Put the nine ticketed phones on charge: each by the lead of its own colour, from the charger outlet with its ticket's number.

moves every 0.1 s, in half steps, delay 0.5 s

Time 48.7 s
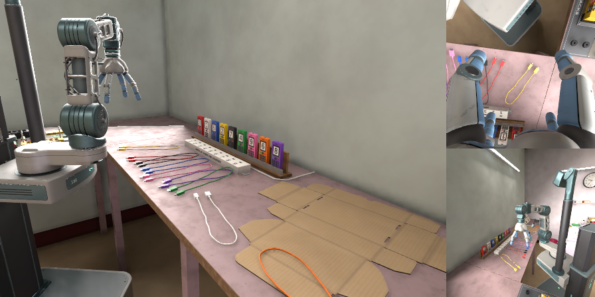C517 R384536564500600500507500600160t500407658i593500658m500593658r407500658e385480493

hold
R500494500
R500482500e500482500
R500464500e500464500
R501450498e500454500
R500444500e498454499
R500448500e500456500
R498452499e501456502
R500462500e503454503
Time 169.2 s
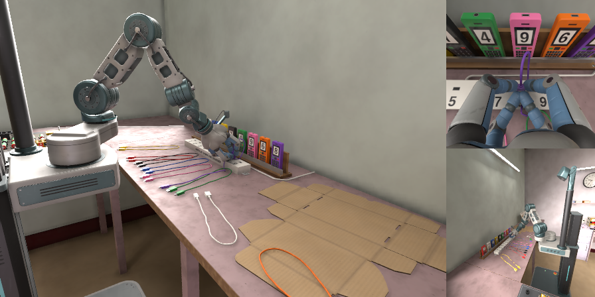C517 R505587525557573538496548412007t500482655i520500655m500507651r491500651e435477494

hold
hold
hold
hold
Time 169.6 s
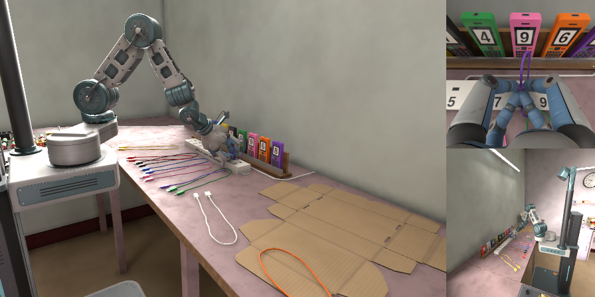C517 R505588525557573538497548412007t500482655i520500655m500507651r491500651e435477494

R499524496
R497528495
R497528495
hold
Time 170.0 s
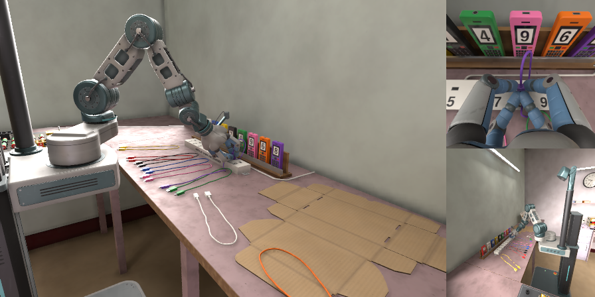C517 R505588525557573538496548412007t500482655i520500655m500507651r491500651e436478494

hold
R497518497
R497510497e494502505
R497502497e489498503
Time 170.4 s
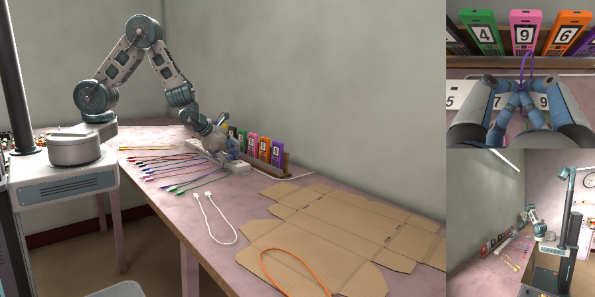C517 R505588525557573538497548412006t500482655i520500655m500507650r491500651e436478494

R497496497
R499496498
R499496498
hold
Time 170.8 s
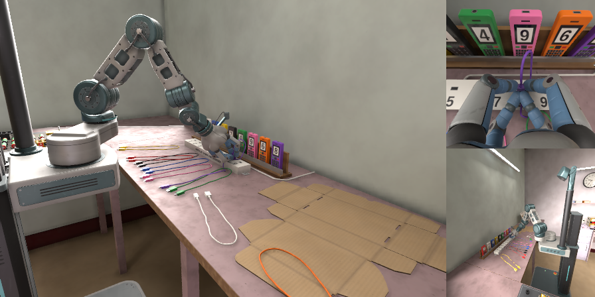C517 R505588525557573537496548412006t500482655i520500655m500507651r491500651e436478494

hold
R497502497t500530479i456500464m500469472r532500471
R497506497t500517491i472500483m500486490r516500489
Rt500499500i496500499m500509504r493500503
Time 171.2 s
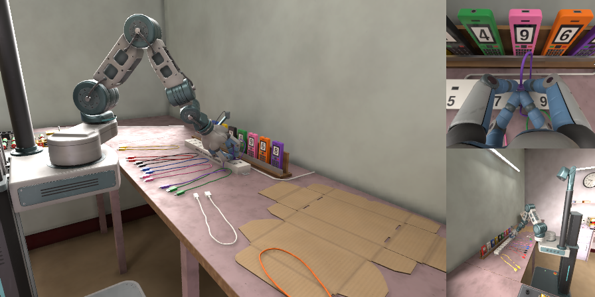C517 R504588524555575537495547412006t500482655i520500655m500507651r491500651e434477495

Rt500493502i505500502m500518507r484500506
R493502494t500493502i506500502m500520507
R484500489t500494502i505500501m500523508r486500505
R470494481m500523507r486500505
R458486473499500504500t500500501i501500500m500522507r487500505
R448476464496500507500t500502500i499500500m500520506r489500504
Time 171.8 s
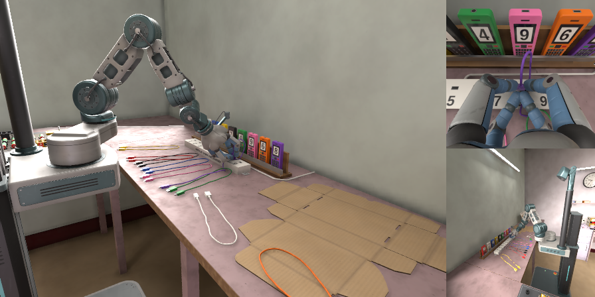C517 R504588524556574537495547412009t500480656i521500656m500508651r490500652e434478495

R446470459493500510500m500513504r495500502
R444470456488500517500t500501499m500501500r502500499
R445476454484502526500m500491498
R447478453480504532500m500488497r504500499
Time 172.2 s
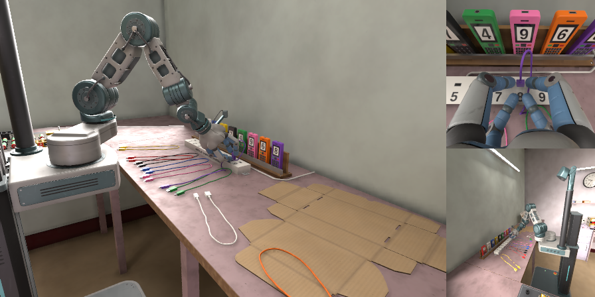C517 R502586522556574537496547412027t500473658i526500658m500519655r480500655e432476493

R447480453479504533500
R449482453479502535500
R449482453479502535500
R451484454477504535500
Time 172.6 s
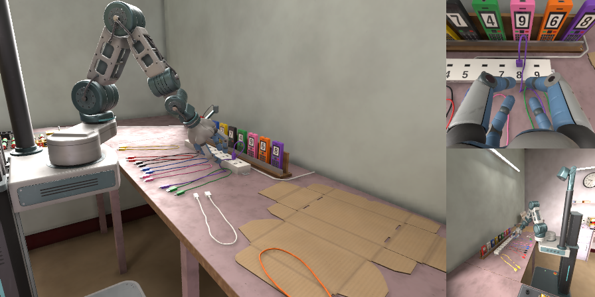C517 R490581514551580533492542410044t500475658i525500658m500538661r470500659e420468492

R451488454477504535500
R451498454479502535500
R451508454479502535500
R453514455479504535500
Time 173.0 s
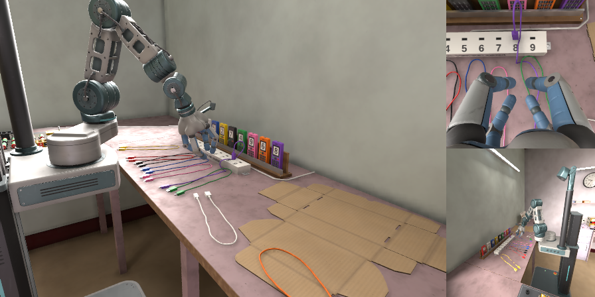C517 R479577504531593520483526405033t500475657i525500658m500527658r474500658e410464494

R453518455479504535500
R453520455479502535500
R453520456479502535500
R456518458479502533500
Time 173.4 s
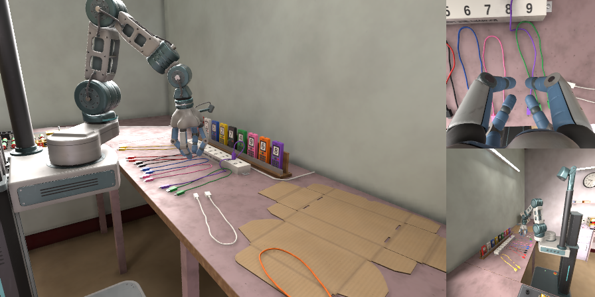C517 R468575494508600505477506403032t500475657i525500658m500526658r474500658e408463495

R460518461483502530500m500499500e551526505
R469514470487502523500
R479508481491502516500
R490504491
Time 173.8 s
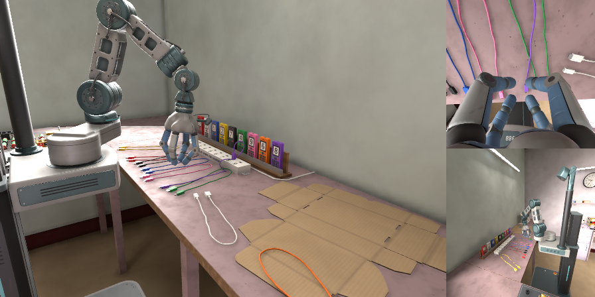C517 R457578484483598490476486404032t500475657i525500658m500526658r474500658e416465496

hold
hold
hold
R502510501496498505500
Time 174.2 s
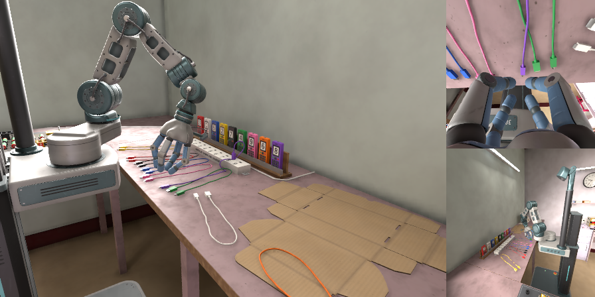C517 R448582475462590479479470407032t500474657i525500658m500526658r474500658e426469496

R504520499493498510500
R508534500491498516500
R508542500490498518500
R506540500491500516500
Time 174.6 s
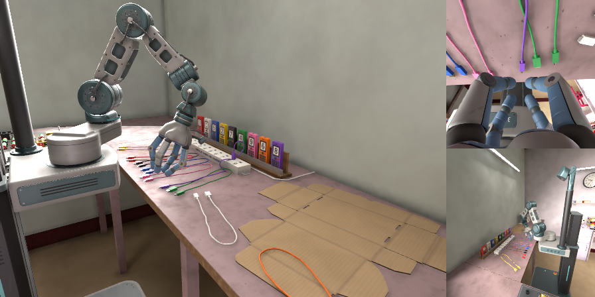C517 R447582474459588478479467408032t500474657i525500658m500525658r474500658e428470496

R504532501493500510500
R500526500
R500520500
R501514498i503500501
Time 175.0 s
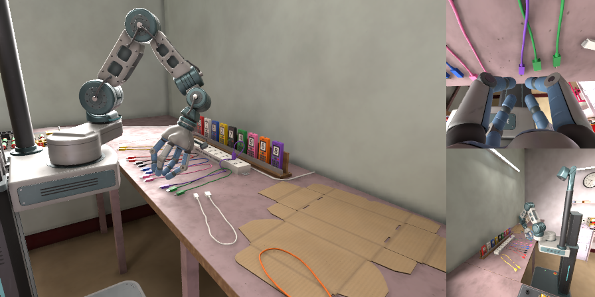C517 R447586474453584473483462409032t500474657i525500658m500525658r474500658e436474498

R501514498i505500502
Rt500496503i507500503
R501510496t500494503i509500503
Rt500492504i510500504
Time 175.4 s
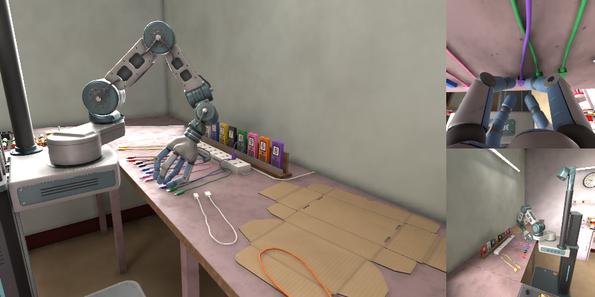C517 R448593474446578469487456411031t500475657i522500657m500525658r474500658e446482500

Rt500491504i511500504
Rt500490504i512500504
Rt500489505i513500504
Rt500488505i514500504
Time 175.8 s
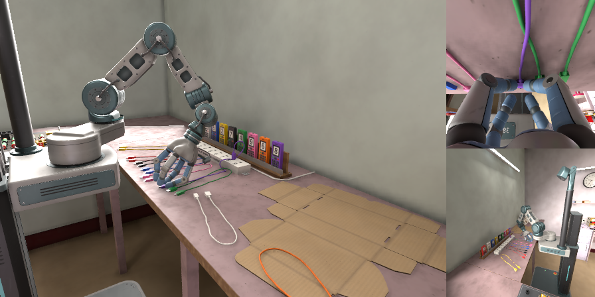C517 R448594475447579469487457411027t500480655i520500655m500525658r474500658e447482500

Ri515500505
Rt500487505i516500505
Rt500486505
Rt500498503i503500503m500494500r506500500
Rt500501502i495500502
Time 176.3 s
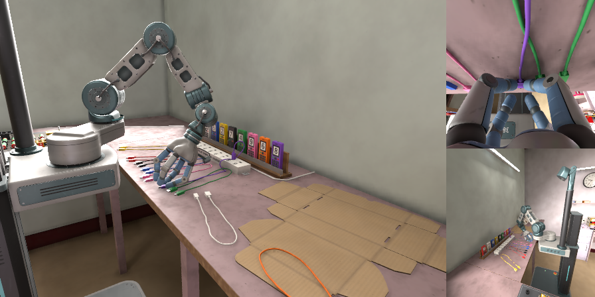C517 R448594475447579470487457411027t500479656i521500656m500525658r474500658e447482500

Rt500502502i499500502r506500500
Rt500497501i503500501m500494500r506500499
Rt500499500i500500499m500497499r503500499
Rt500502500i496500499m500495498r505500498
Rt500502500r504500498
